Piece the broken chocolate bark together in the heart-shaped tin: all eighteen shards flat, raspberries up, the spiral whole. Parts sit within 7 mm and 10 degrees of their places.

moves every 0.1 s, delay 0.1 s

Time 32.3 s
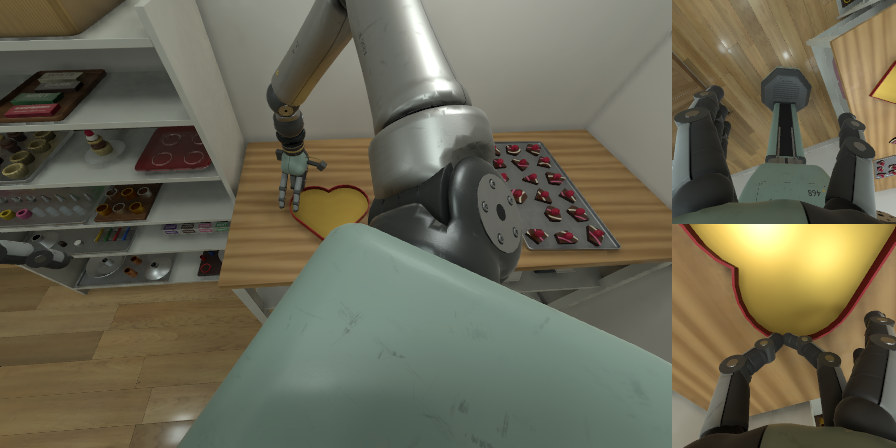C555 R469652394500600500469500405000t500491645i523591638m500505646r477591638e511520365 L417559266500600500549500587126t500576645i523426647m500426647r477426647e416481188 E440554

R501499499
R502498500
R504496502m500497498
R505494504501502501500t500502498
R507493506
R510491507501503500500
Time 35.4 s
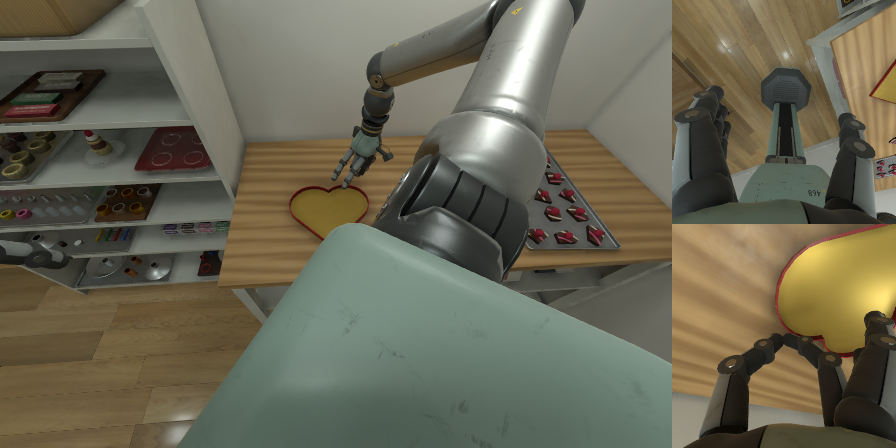C555 R517645404486599495425486435000t500491644i523591638m500505646r477591638e567530358 L416559266500600500549499587126t500576645i523426647m500426647r477426647e415481188 E440554

R489514483495500503500e504526503
R486513483496499503500e502524503
R483511482496497502500e499523504
R480510482496496502500e497523505
R479508483496496502500e494521506
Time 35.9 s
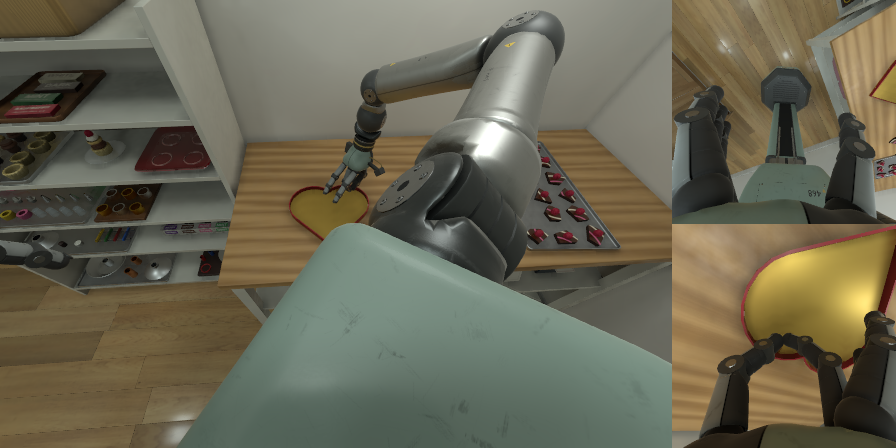C555 R509652395481597486427477435000t500491644i523591638m500505646r477591638e570542359 L416559266500600500549499587126t500576645i523426647m500426647r477426647e415481188 E440554

R477506484496495502500e490518507
R476504485497495502500e488517508
R475503485498494502500e487516508
R474499487498493501500
R475498488499493501500
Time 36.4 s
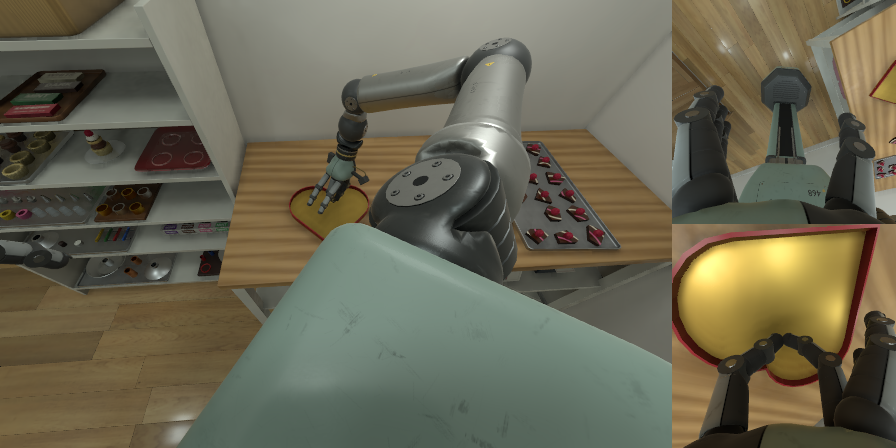C555 R496656387480596478435470430000t500491644i523591638m500505646r477591638e565551362 L417559266500600500549500587126t500576645i523426647m500426647r477426647e416481188 E440554

R476496489500493501500
R477493491500493500500e483507508
R478491493501492499500e481505509
R479490495502492499500e481501508
R481488497502493499500e481496507 Le500501502
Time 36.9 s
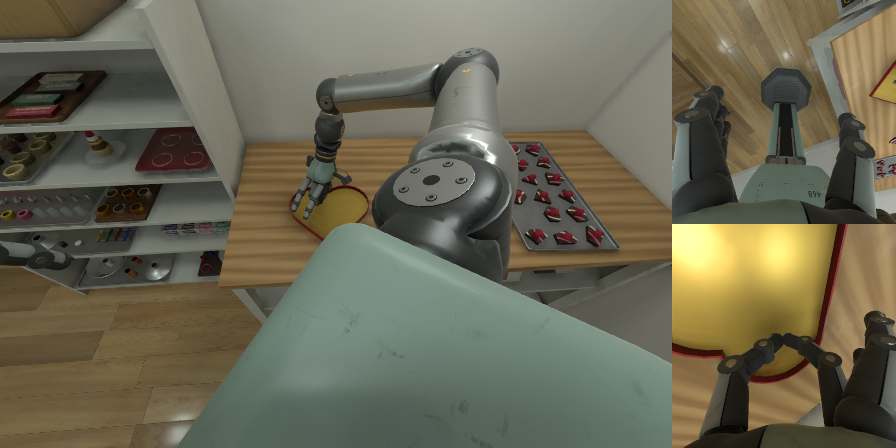C555 R484653382483596476446471421000t500491644i523591638m500505646r477591638e557556366 L417560266500600500549500587126t500576645i523426647m500426647r477426647e415481188 E440554

R483486499503493499500e482494508
R483484500503493499500e482493507
R485484501504493499500e483492507
R487484503504493498500e482491505
R489484503504494498500e484490504
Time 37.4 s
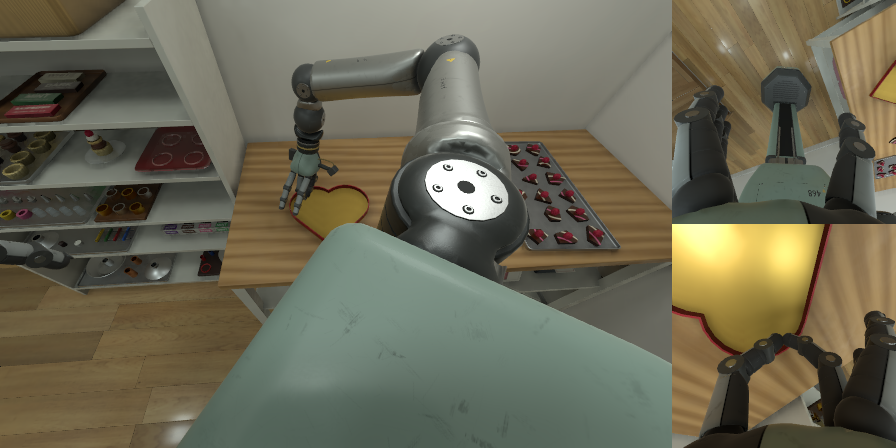C555 R475646383488597480456476413000t500491644i523591638m500505646r477591638e548553369 L417560266500600500549500587126t500576645i523426647m500426647r477426647e416481188 E440554

R491483504505495498500e486489502
R492482505505495498500e488488503
R494482505505496498500e489489502
R495482506505496498500e488487501
R497483506504496498500e490488501
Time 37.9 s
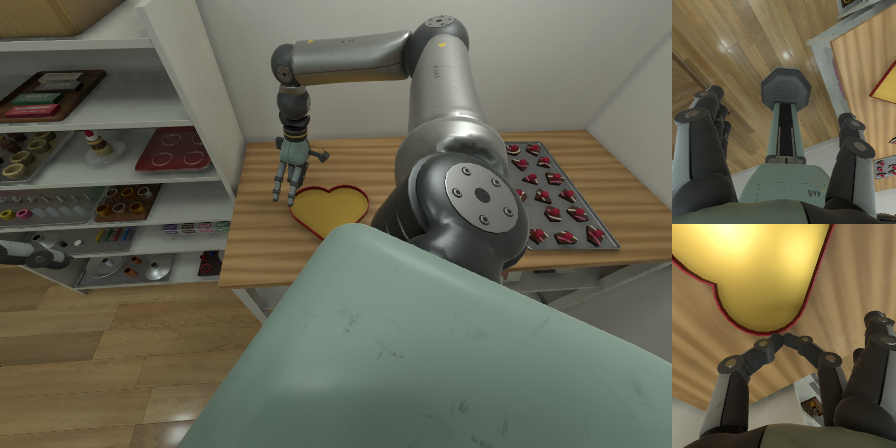C555 R470637386493599487464486408000t500491644i523591638m500505646r477591638e542547371 L417559266500600500549500587126t500576645i523426647m500426647r477426647e416481188 E440554

R497483507504497498500e491489501
R498485506504498498500e492487500
R499486505504498498500e492489500
R500486505504499498500e493491500
R500488504504499498500e493491500
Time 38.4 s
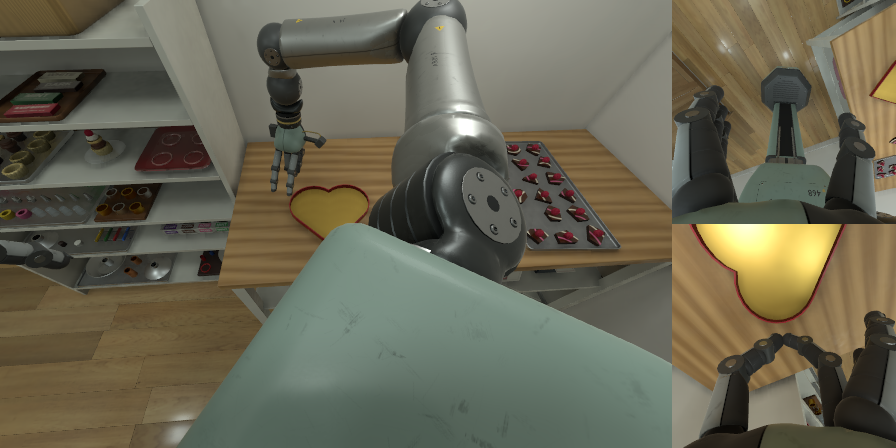C555 R469629390497600494468493405000t500491644i523591638m500505646r477591638e538540371 L417559266500600500549500587126t500576645i523426647m500426647r477426647e416481188 E440554

R501490503503499499500e495491499
R501491503502499499500
R501491502502500499500
R501493501
R501495500501500500500
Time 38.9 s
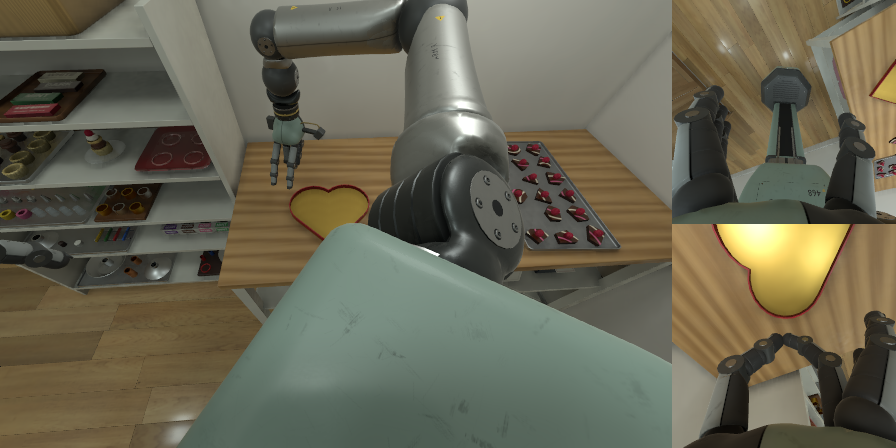C555 R469624392500600499469499405000t500491644i523591638m500505646r477591638e537536370 L417559266500600501549499587126t500576645i523426647m500426647r477426647e416481188 E440554

R501497500
hold
hold
R500505498m500497499
R500512498t500499500i500502499m500500499r500502499
R501522499t500492501i500507495m500509501r500507495e494501501
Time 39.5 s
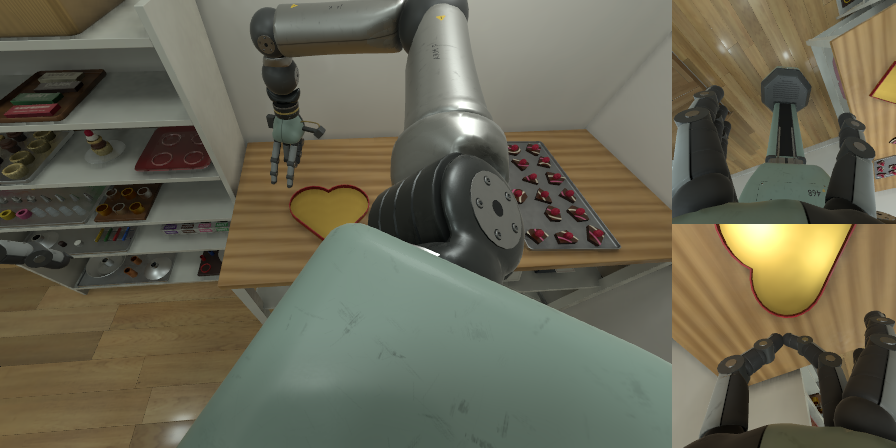C555 R469624393500600500469500405000t500491644i523591638m500505646r477591638e537536370 L417559266500600500549500587126t500576645i523426647m500426647r477426647e416481188 E440554

R501528499t500486501i500510492m500516501r500510492e491505502
R500529499501500500500t500486500i500510492m500516501r500510492e493508502
R501528499t500490500i500506495r500506495e494513502
R501521499t500495500e495513502
R501514499
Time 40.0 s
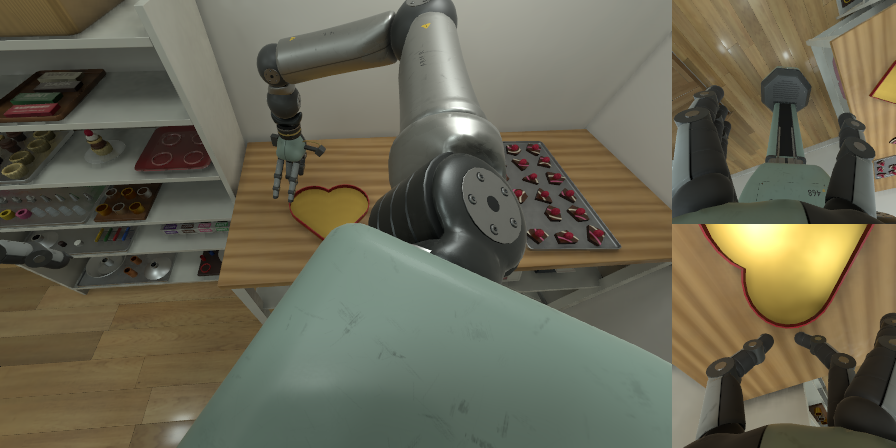C555 R469639393500600500469500405026t500477645i523602630m500521647r477602630e534540371 L417559266500600500549499587126t500576645i523426647m500426647r477426647e416481188 E440554

R501509498
R501505498m500499500
Rt500501500
hold
hold
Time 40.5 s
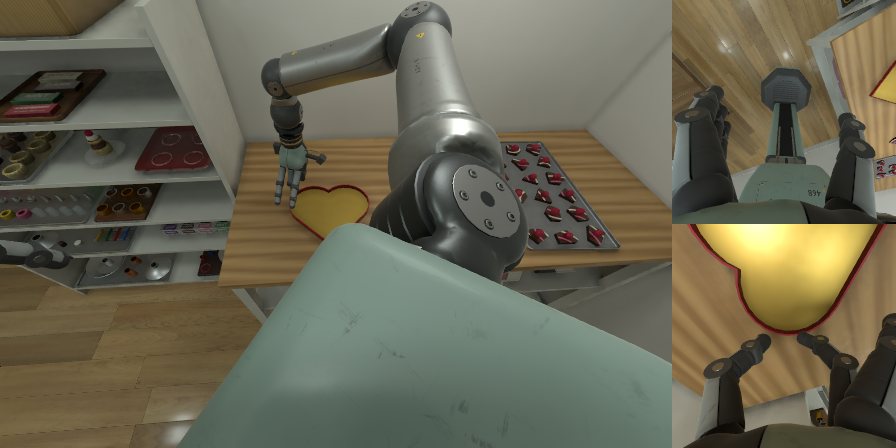C555 R469644393500600500469500405028t500476645i523602629m500522647r477602629e534543371 L417559266500600500549499587126t500576645i523426647m500426647r477426647e416481188 E440554

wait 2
R506499494500499500500
R513499487
R522499479500498500500
R530499473500497500500
R536499468500497500500
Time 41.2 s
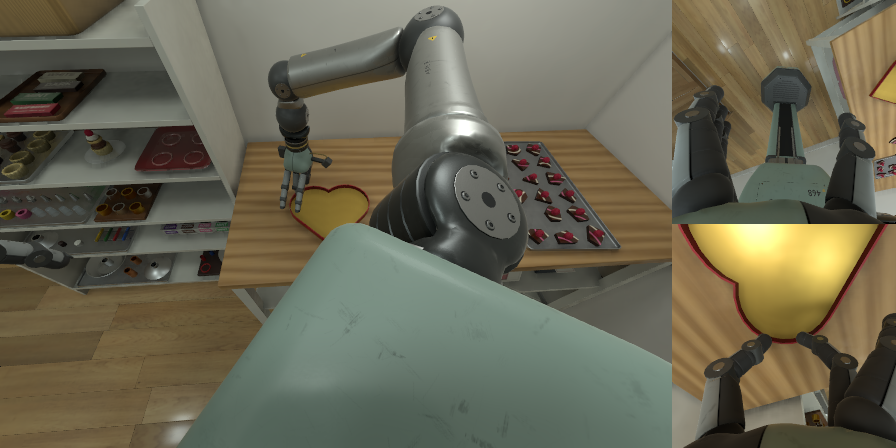C555 R475644388500600500471500404028t500476645i523602629m500522647r477602629e541544371 L417559266500600500549499587126t500576645i523426647m500426647r477426647e416481188 E440554

R541500464500497500500
R542499462499497500500
R541499463499497499500
R541500463500497499500e541512478 Le500500503
R539499465500497500500e540502476
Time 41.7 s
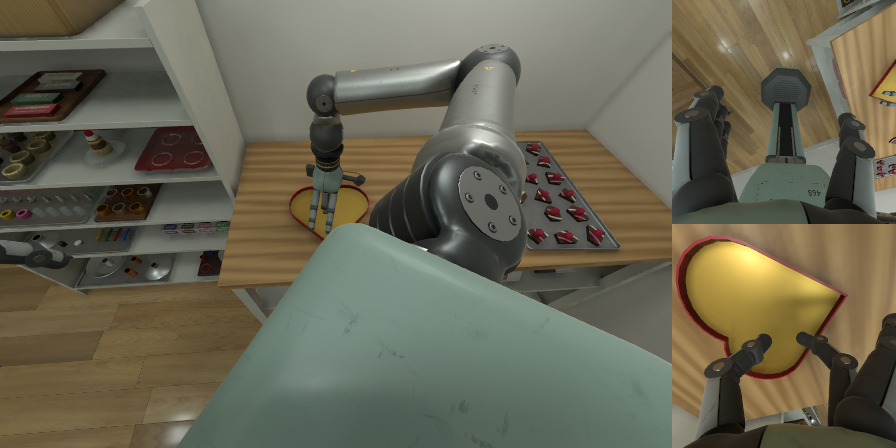C555 R496644370500600500476500403028t500476645i523602629m500522647r477602629e565555362 L417559266500600500549499587126t500576645i523426647m500426647r477426647e415481188 E440554

R538499467499497500500e535496476
R531499473500497500500e528493479
R523499480e518492485
R517499484499499500500e514490489
R510499490499499500500
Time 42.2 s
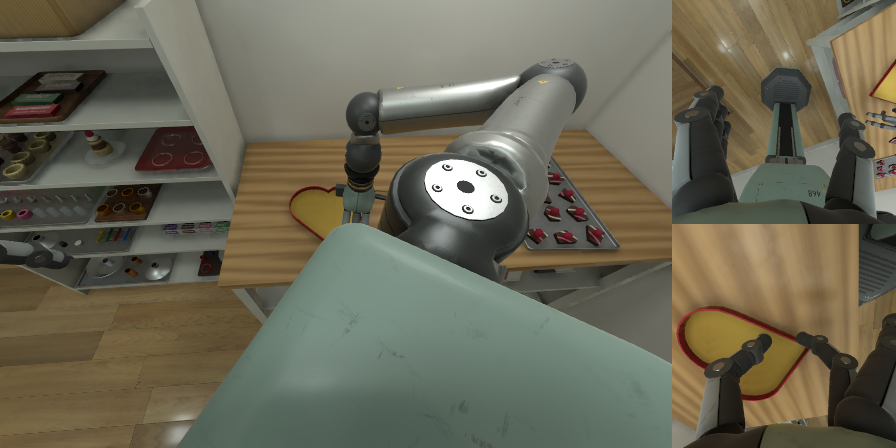C555 R514645356500600501481501402028t500476645i523602629m500522647r477602629e583554350 L416559266500600501549499587126t500576645i523426647m500426647r477426647e415481189 E440554

R506499494
hold
hold
hold
hold
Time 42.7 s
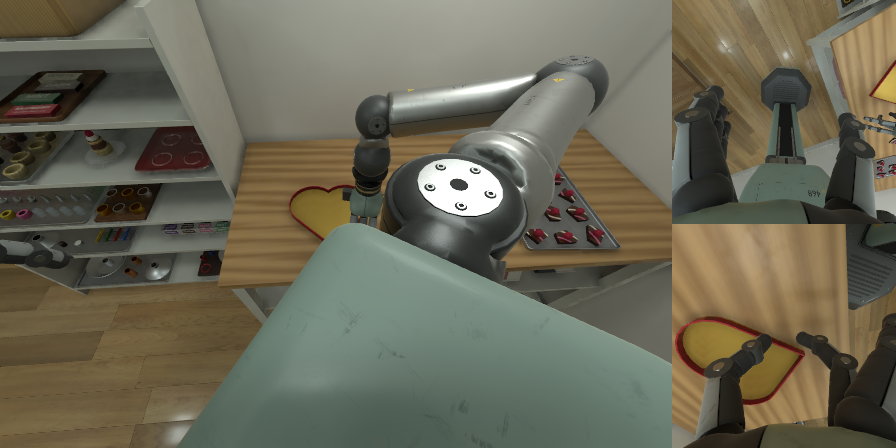C555 R517644353500600500482500402028t500476645i523602629m500522647r477602629e586552348 L416559266500600500549500587126t500576645i523426647m500426647r477426647e415481188 E440554

hold
B498498500
B494492500
B487484500
B480475500
B473467500
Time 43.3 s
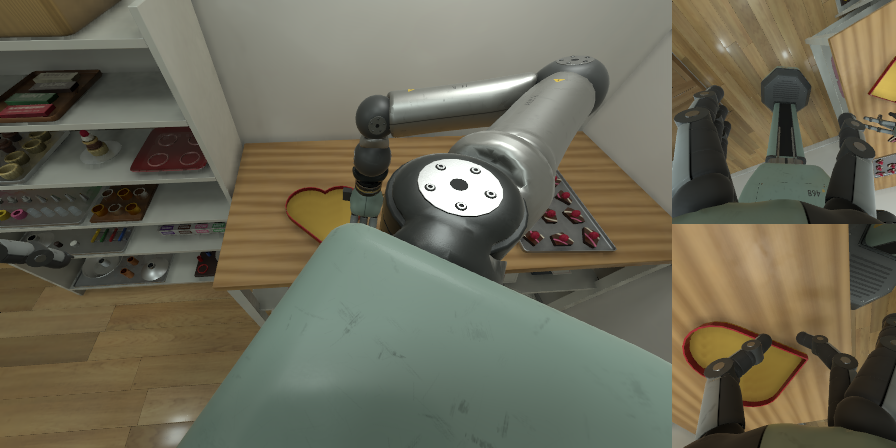C555 R518644353501600500482500402028t500476645i523602629m500522647r477602629e586552348 L417560266501600501549499587126t500576645i523426647m500426647r477426647e416481188 E440554

B468462500
B464457500
B462453500
B459449500
B459450500
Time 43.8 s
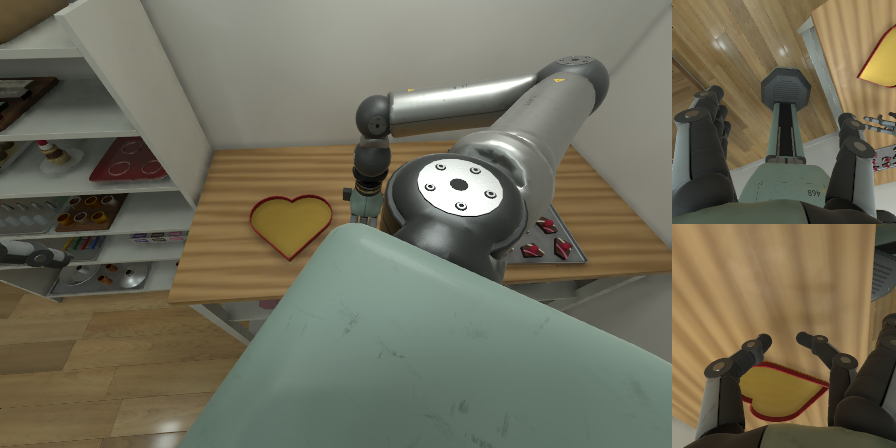C555 R517644353500600500482500402028t500476645i523602629m500522647r477602629e583552347 L417559266500600501549499587126t500576645i523426647m500426647r477426647e413481187 E440554

B459450500
R500499498 B460451500
B463455500
B466459500
B472465500
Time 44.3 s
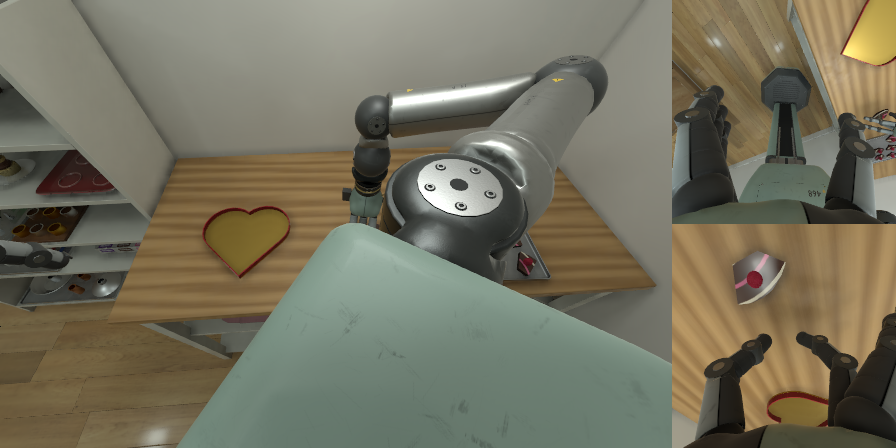C555 R517645353500600500482500402028t500476645i523602629m500522647r477602629e582552347 L416559266500600500549500587126t500576645i523426647m500426647r477426647e412481187 E440554

B478473500
B484481500
B490489500
hold
hold
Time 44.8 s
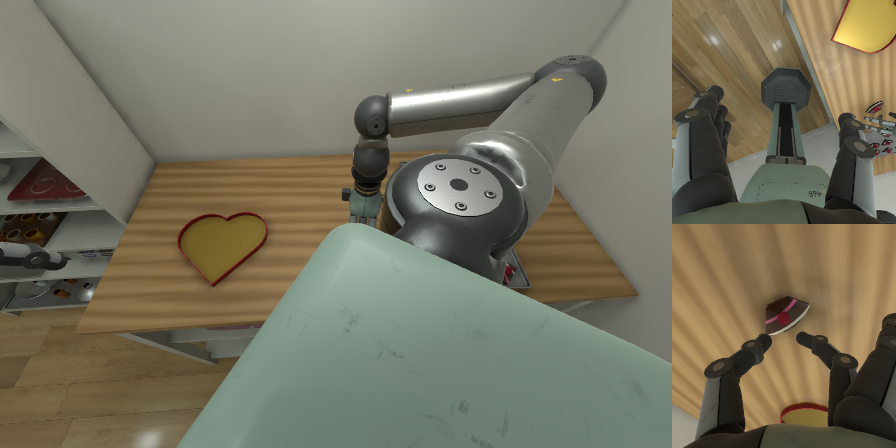C555 R516645352500600500482500402028t500476645i523602629m500522647r477602629e584552348 L416559265500600500549500587126t500576645i523426647m500426647r477426647e414481187 E440554

hold
hold
hold
hold
hold
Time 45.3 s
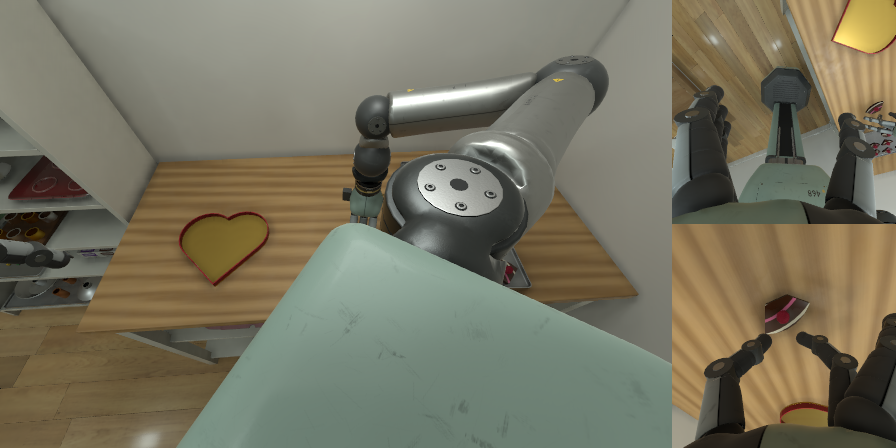C555 R517645353500600500482500402028t500476645i523602629m500522647r477602629e586552348 L417559266500600500549500587126t500576645i523426647m500426647r477426647e415481188 E440554

hold
hold
hold
R501506498
R502514498e495493503
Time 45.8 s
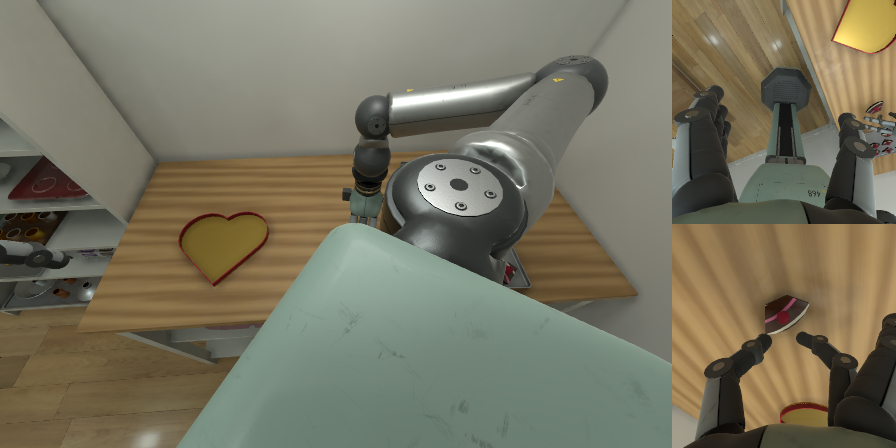C555 R517645353500600500482500402028t500476645i523602629m500522647r477602629e586552348 L416559266500600500549499587126t500576645i523426647m500426647r477426647e415481188 E440554

R503517497
R502515497
R500511498
R500506498
R501502498
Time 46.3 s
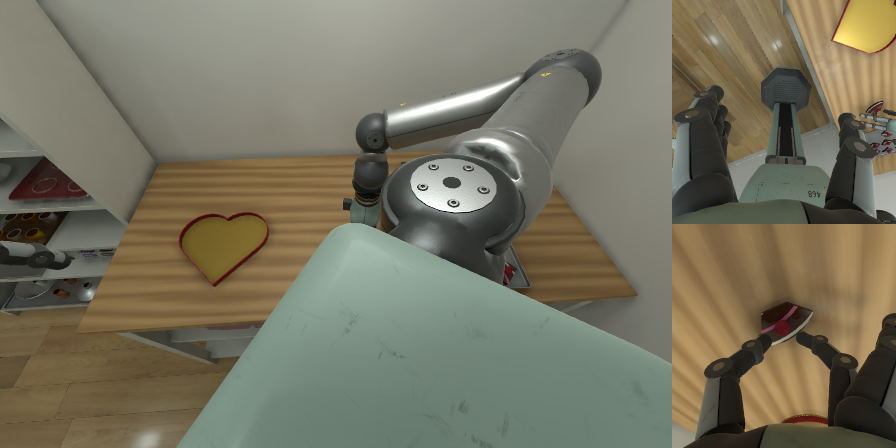C555 R517653352500600500482500402028t500476645i523602629m500522647r477602629e584550350 L416560266500600500549500587126t500576645i523426647m500426647r477426647e415481188 E440554

hold
hold
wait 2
R500500499
R501502500500498500500
R501504501500497500500
